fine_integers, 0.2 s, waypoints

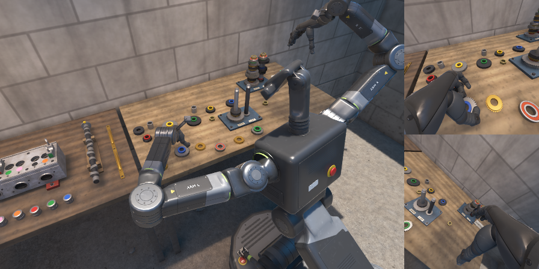R 369 -344 382, 0 0 -100, 100 0 0, 96, tips 15 -12 123, 21 106 124, 4 106 125, -13 107 122, -28 104 102. L 481 224 66, -8 -49 -87, -99 16 0, 31, tips 15 -15 115, 16 -78 115, 6 -44 73, -10 -40 65, -22 -39 59. Base. Camera -253 606 842, 62 -40 -67, -58 -81 -5
36898,-34358,38185,-22210,-22176,-6,9600,1497,-1203,12307,2111,10563,12425,396,10631,12533,-1254,10667,12163,-2814,10435,10223,48105,22373,6571,17462,-20615,4684,3114,1537,-1476,11529,1553,-7819,11522,641,-4361,7329,-992,-4006,6513,-2164,-3890,5854,0,0,0

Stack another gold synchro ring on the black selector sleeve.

36932,-34371,38162,-22220,-22183,-1,9600,1492,-1200,12307,2112,10562,12425,393,10631,12533,-1256,10666,12164,-2816,10434,10224,46625,33028,5105,17465,-20622,4623,2857,1538,-1781,11319,1548,-7538,11343,641,-4319,7141,-991,-4107,6336,-2052,-3929,5667,-18,-3,1
